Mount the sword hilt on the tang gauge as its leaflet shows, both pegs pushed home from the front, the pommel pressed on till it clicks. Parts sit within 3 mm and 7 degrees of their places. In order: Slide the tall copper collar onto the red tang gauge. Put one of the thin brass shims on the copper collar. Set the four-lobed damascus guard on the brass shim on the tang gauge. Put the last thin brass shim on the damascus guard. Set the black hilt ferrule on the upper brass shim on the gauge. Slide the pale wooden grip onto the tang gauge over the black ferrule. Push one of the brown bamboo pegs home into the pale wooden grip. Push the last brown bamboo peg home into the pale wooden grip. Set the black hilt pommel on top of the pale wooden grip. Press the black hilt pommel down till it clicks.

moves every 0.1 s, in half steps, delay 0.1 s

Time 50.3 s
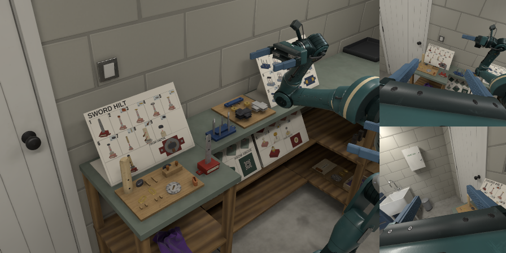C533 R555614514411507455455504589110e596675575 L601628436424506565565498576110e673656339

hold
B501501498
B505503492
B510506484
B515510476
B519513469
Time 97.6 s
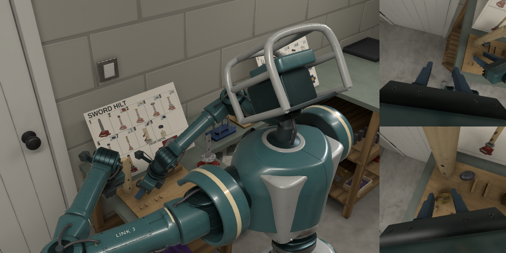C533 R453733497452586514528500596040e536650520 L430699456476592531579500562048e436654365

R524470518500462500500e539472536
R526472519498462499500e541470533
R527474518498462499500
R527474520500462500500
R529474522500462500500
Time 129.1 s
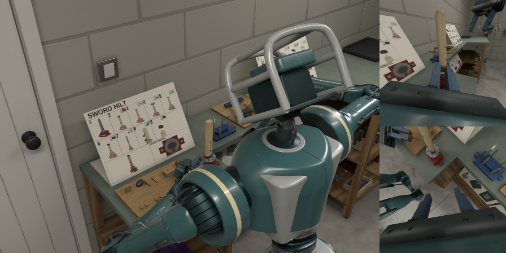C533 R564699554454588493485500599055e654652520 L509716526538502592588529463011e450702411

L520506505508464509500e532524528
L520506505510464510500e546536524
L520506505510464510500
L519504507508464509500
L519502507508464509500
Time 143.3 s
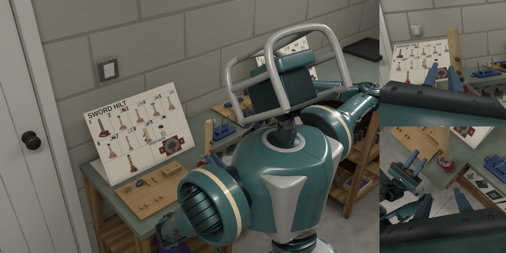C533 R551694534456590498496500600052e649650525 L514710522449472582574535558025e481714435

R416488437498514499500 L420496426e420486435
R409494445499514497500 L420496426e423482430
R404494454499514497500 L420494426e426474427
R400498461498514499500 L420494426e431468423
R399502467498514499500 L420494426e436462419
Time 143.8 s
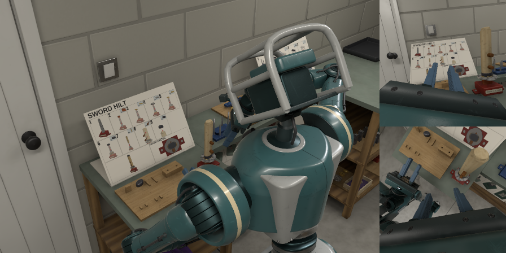C533 R527691518458591504509500600052e621639542 L493709501450472582574535558025e459710416

R398510473499514497500 L420496426e441456418
R399516479499516497500 L422496427e449450417
R402528485498516499500 L422496427e456446417
R403536492500514500500 L422494427e461440415
R405546500498514499500 L423494425e469434413
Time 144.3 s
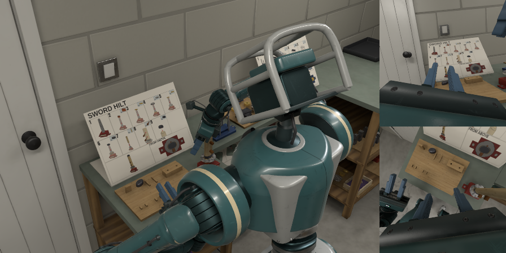C533 R500695511462592509523500597052e585635545 L472708480449472581574535558025e444697393

R410552508498514499500 L425496426e479432416
R414560513501510498500 L424496428e487430419
R417564516501508498500 L422496427e495428421
R416566518 L423496425e502428425
R417566519 L424496428
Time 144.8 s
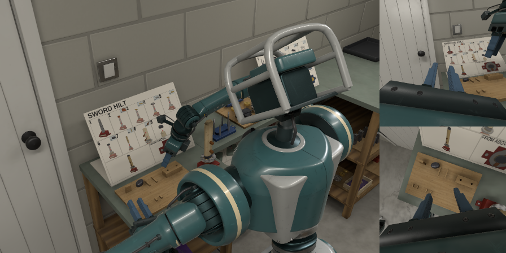C533 R475710512465593512533500594052e560643538 L451707460449472581574535558025e439678370

R418566517 L432496438
R421564517 L448496449
R430558517 L470500471
R444546516 L491500492
R470528512
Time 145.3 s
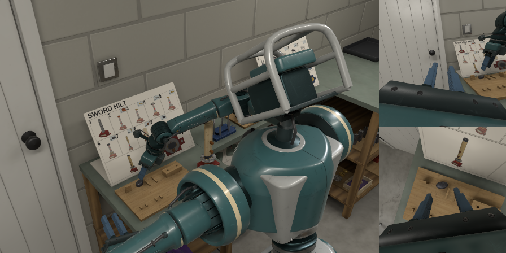C533 R453726515465593512533500594052e543656527 L435706445449472581574535558025e441664357

R492510507 L500500500
hold
hold
hold
hold
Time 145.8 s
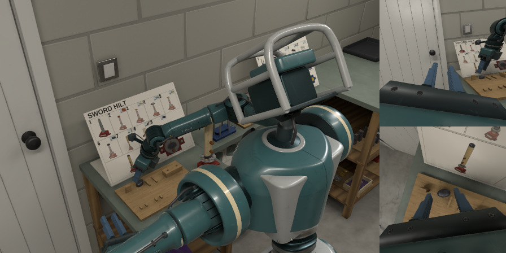C533 R449730516464593513533500594052e540659523 L435706445449472581573535558025e441664357

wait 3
R498518503500516500500
R496536502500530500500
R497536501500522500500
R499526502
R500520500
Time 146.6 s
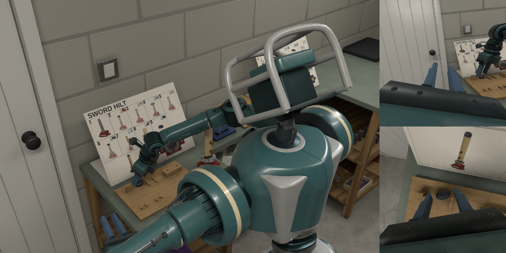C533 R448736517467593517546500589052e538662520 L435706445449472581573535558025e441664357

R501516498
R500508500
hold
hold
R500500500500500500460
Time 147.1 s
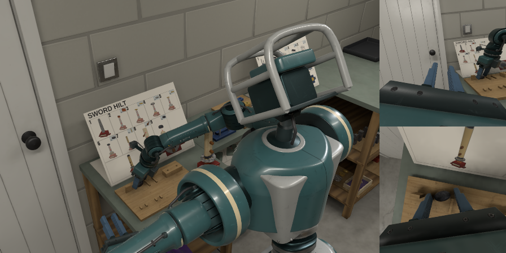C533 R448739517466593518547500588052e537664520 L435706445449472581573535558025e441664357

R500500500500500500460
R500500500500500500460
R500500500500500500460
R500500500500500500490
R500500500500500500490
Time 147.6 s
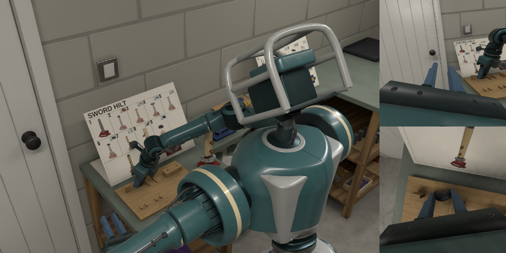C533 R448739517466593518547500589037e537664520 L435706445449472581573535558025e441664357

R500500500500500500490
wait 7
R501500498
hold
hold
R500482500
R503462499500502500500
R523444500500506500500
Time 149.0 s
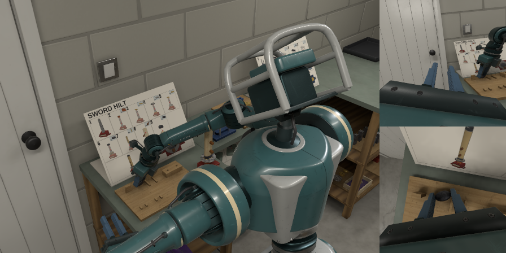C533 R448736517466593518547500588037e537664520 L435706445449472581573535558025e441664357

R547434502500510500500
R567432504500512500500
R577432503498512499500
R581434503498514499500
R581434503498514499500
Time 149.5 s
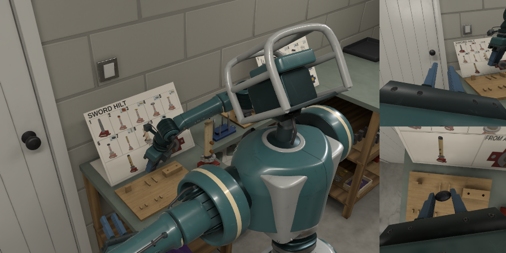C533 R464719517468592521555500583037e548651531 L435706445449472581573535558025e441664357

R581436503498514499500
R581436503498514499500e563450527
R583436504501512498500
R583434504501512498500
R583436504498514499500
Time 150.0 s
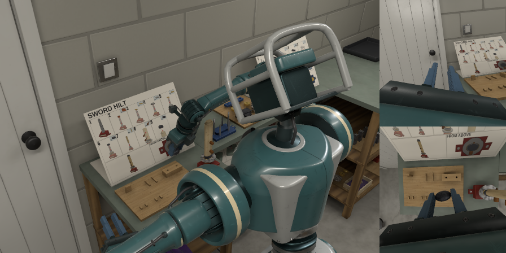C533 R486701518470592525565500576037e566638540 L435706445449472581573535558025e441664357

R584436507498514499500
R583440516499514497500
R582444527499514497500
R581454544500514500500e591480502
R575466557500512500500
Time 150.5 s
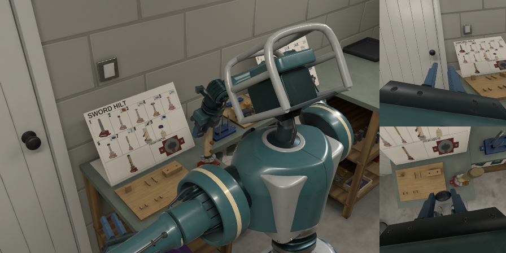C533 R509685523474592528574500567037e587630544 L435706445449472581573535558025e441664357

R561478563498512499500
R541490556499510497500
R521498535
hold
hold
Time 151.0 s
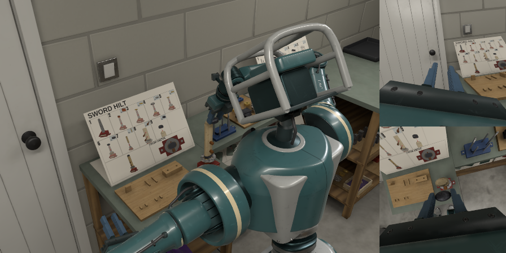C533 R521681536477593530579500561037e605630544 L435706445449472581573535558025e441664357

hold
R486498520
R476498537502498501500
R476506533
R485512521502498501500
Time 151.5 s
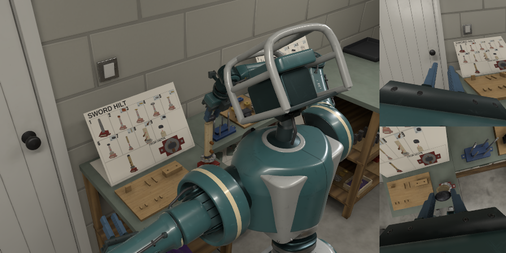C533 R517681541477593530579500562037e603631544 L435706445449472581573535558025e441664357

R493514512
R498514503
R500516500
R501516498
R500510500
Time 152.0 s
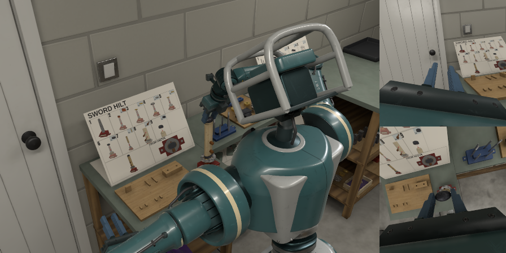C533 R516685543476592530578500562037e602633545 L435706445449472581573535558025e441664357

hold
hold
hold
R500500500500500500511
hold
hold
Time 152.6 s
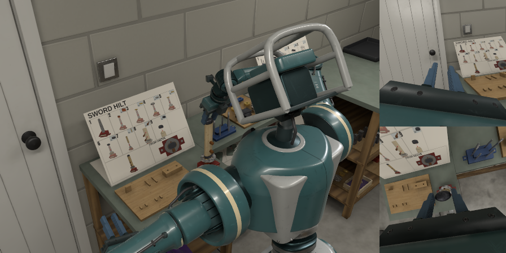C533 R516686543476592530578500562045e602633545 L435706445449472581573535558025e441664357

hold
R500494500495498497500
R497486501490498494500
R497480501485498489500
R499478502485498487500
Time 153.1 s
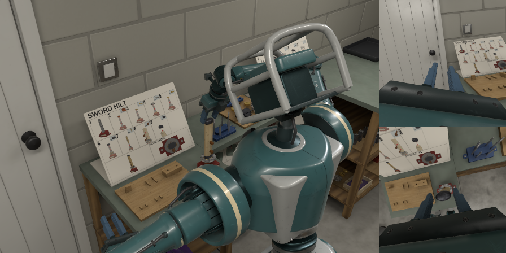C533 R516684543479595525578500563048e601633545 L435706445449472581573535558025e441664357

R499482502489498491500
hold
R500498500
hold
R499500502500500500460
R499500502500500500460
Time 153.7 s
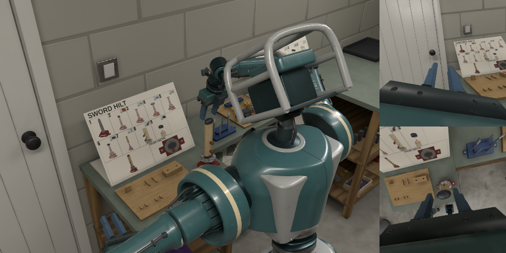C533 R515681544484597519577500564048e599631545 L435706445449472581573535558025e441664357

R500500500500500500460
hold
hold
hold
R500500500500500500462
hold
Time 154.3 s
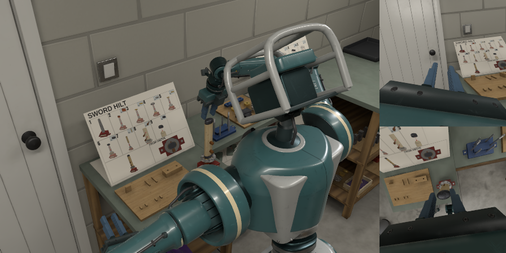C533 R515681544484597519577500564029e599631545 L435706445449472581573535558025e441664357

hold
hold
hold
hold
R500504500
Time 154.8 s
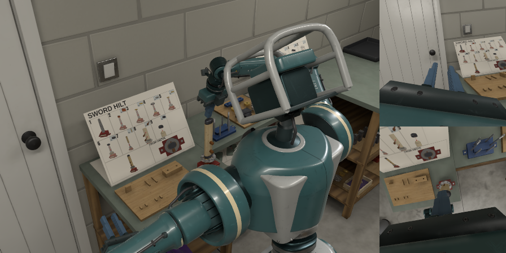C533 R515681544484597519577500564000e599631545 L435706445449472581573535558025e441664357

R500512500
R502516501
R502516501e498498499
R500518500
R500524500
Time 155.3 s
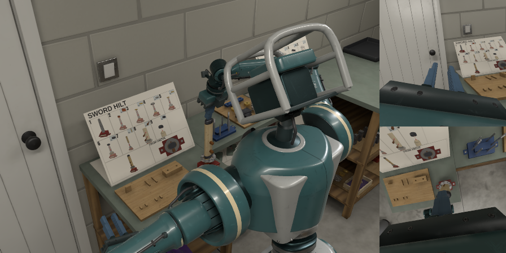C533 R515683544484597519577501564000e599632545 L435706445449472581573535558025e441664357

R502526501
R502526501
hold
R502526501498500496500
hold
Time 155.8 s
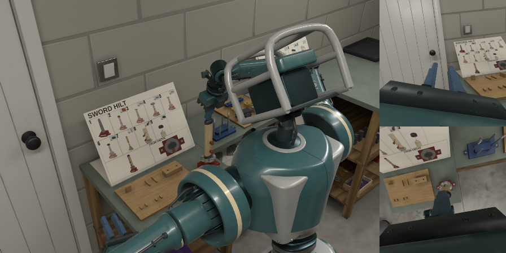C533 R515683544483597520577501564000e599632545 L435706445449471581573535558025e441664357

R502514501
R502496501
R501488503498500499540
R500486500500500500540 L500498500
R501494498500500500540
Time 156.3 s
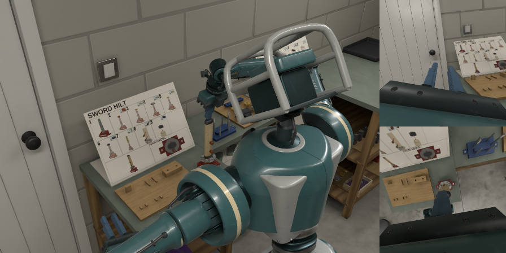C533 R515682544484597519577500564002e599631545 L435706445449472581573535558025e441664357

R500498500500500500538
hold
R500500500
hold
hold
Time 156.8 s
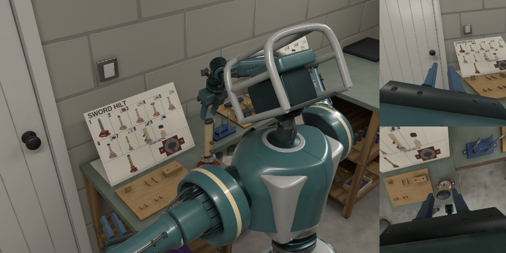C533 R515681544484597519577500564047e599631544 L435706445449472581573535558025e441664357

R500506500502500504500
R501512498509500508500
R503518499515500511500
R502520497515500513500
R502516497511500509500
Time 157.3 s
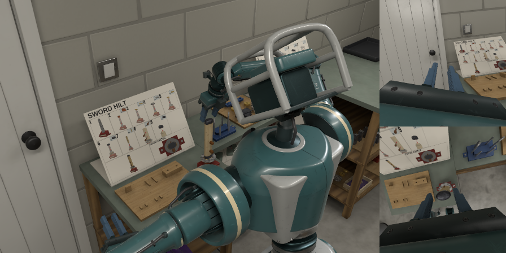C533 R516683544480595525577500564049e601632545 L435706445449472581573535558025e441664357

R501508498505500503500
hold
hold
R500500500500500500460
R500500500500500500460
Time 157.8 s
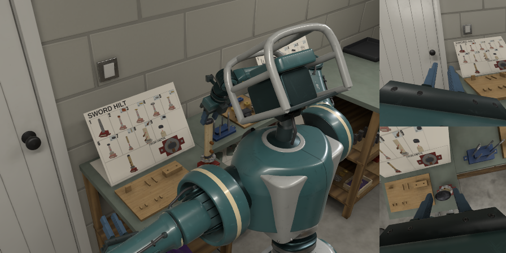C533 R516685543476592529577500564049e603633545 L435706445449472581573535558025e441664357

R500500500500500500460
R500500500500500500490
R500500500500500500490
R500500500500500500490
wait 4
R500498500
R499494502
R499492502
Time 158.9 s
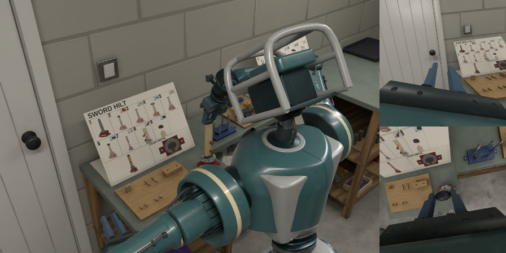C533 R516685543476592529577500564037e603633545 L435706445449472581573535558025e441664357

R500494500
R500494500
hold
hold
R500500500
R500506500502500501515
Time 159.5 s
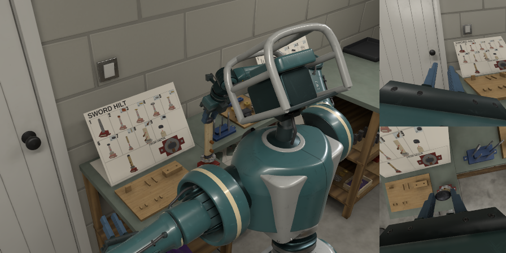C533 R516685543476593529577500564037e602633545 L435706445449472581573535558025e441664357

hold
hold
hold
R504498498
R512478491
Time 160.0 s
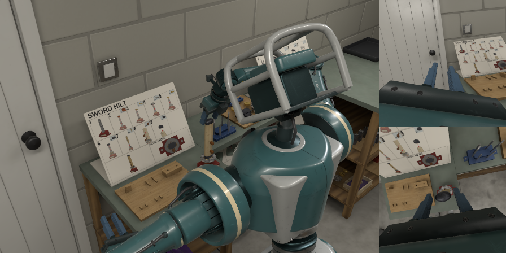C533 R516685543475592530577500564052e603633545 L435706445449472581573535558025e441664357

R524458482
R547450471
R562452469e557482485
R563462472
R555474477
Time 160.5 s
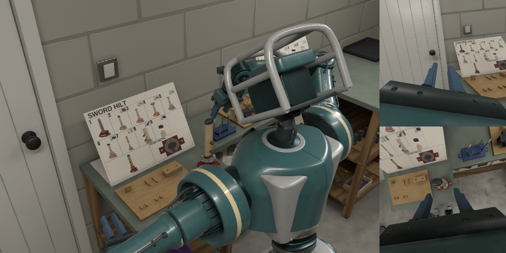C533 R527674537475592530577500564052e611630543 L435706445449472581573535558025e441664357

R530488488
R509496496
R500500500
hold
hold
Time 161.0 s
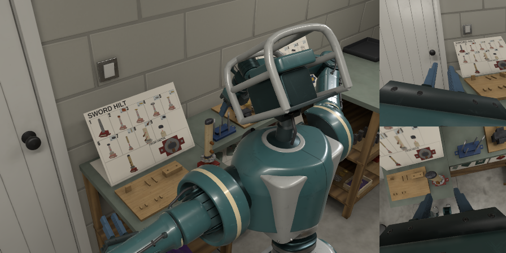C533 R533672535475592530577500564052e618629541 L435706445449472581573535558025e441664357

hold
hold
hold
hold
hold
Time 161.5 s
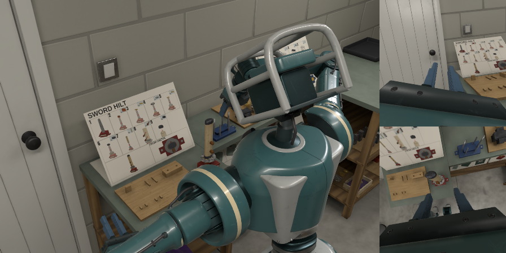C533 R533672535476592530577500564052e618629541 L435706445449472581573535558025e441664357

done
